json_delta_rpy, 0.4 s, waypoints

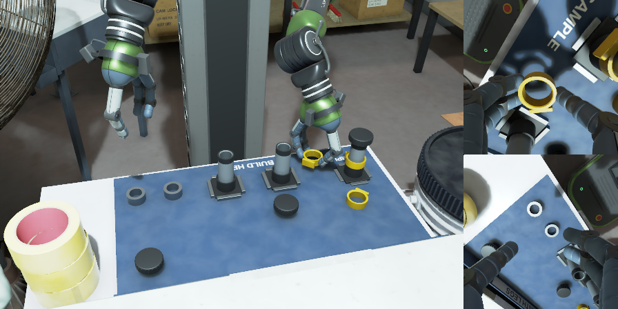R 409 -276 197, 0 0 -100, -84 54 0, 52, tips 0 -35 146, 12 34 147, -12 34 147. L 398 93 40, 0 0 -100, 86 51 0, 32, tips 0 22 144, 12 -27 146, -12 -26 147. Base. Camera 1112 -255 663, -76 17 -63, 22 98 0

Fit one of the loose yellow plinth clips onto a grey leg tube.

{"right": {"position": {"x": -0.4, "y": 0.1, "z": 0.2}, "thumb": {"thumb_x": 0.0, "thumb_y": 0.2, "thumb_z": 0.2}, "index": {"index_x": 0.0, "index_y": 0.1, "index_z": 0.0}, "middle": {"middle_x": 0.0, "middle_y": -0.3, "middle_z": 0.0}}, "left": {"position": {"x": 2.0, "y": -8.8, "z": 115.8}, "rotation": {"roll": -4.9, "pitch": -4.1, "yaw": 23.7}, "grip": 0.13, "thumb": {"thumb_x": 0.0, "thumb_y": -34.0, "thumb_z": -18.0}, "index": {"index_x": 0.0, "index_y": 31.9, "index_z": -13.0}, "middle": {"middle_x": 0.0, "middle_y": 31.0, "middle_z": -12.9}}}
